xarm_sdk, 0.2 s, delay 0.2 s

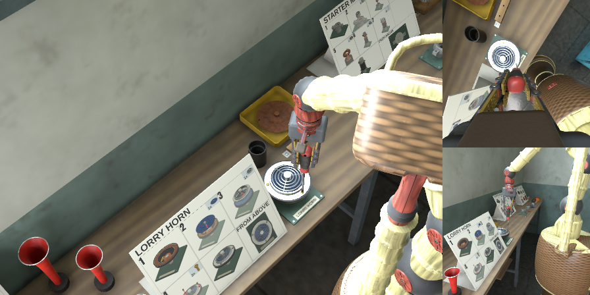R 457 81 249, 0 0 -100, -58 -81 0, 30. Base. Camera -312 505 1552, 56 -14 -82, -34 -94 -7
arm.set_servo_cartesian([456.6, 81.3, 248.8, -180.0, -0.1, -35.5])
arm.set_gripper_position(194)
base.move(0.0, 0.0, 0.0)

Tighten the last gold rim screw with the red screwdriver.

arm.set_servo_cartesian([457.1, 81.5, 247.3, -179.7, 0.1, -85.6])
arm.set_gripper_position(2)
base.move(-0.1, -0.2, 0.0)
